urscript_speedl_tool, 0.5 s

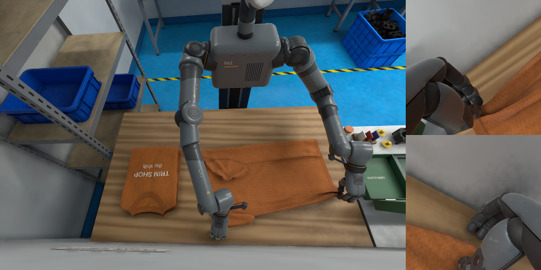R 14 935 37, 2 99 12, -22 12 -97, 39, tips 17 19 124, 26 74 125, 6 74 125, -15 75 121. L 544 890 161, -1 99 -16, 2 16 99, 0, tips 18 -45 120, 24 -58 125, 6 -57 124, -13 -51 121. Base. Camera 957, -7 87 48, 100 8 0

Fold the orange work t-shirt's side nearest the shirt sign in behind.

speedl(in_tool([0.007, 0.005, -0.003, -0.02, -0.01, -0.06]), a=5) # right
rq_move(75) # right
set_thumb([0.000, -0.025, 0.000]) # right
set_index([0.002, 0.026, 0.000]) # right
set_middle([0.000, 0.026, 0.000]) # right
set_ring([-0.002, 0.026, 0.000]) # right
speedl(in_tool([0.000, 0.000, 0.000, 0.00, 0.00, 0.00]), a=5) # left
rq_move(255) # left
set_thumb([0.000, 0.000, 0.000]) # left
set_index([0.000, 0.000, 0.000]) # left
set_middle([0.000, 0.000, 0.000]) # left
set_ring([0.000, 0.000, 0.000]) # left
set_base([0.000, 0.000, 0.000])
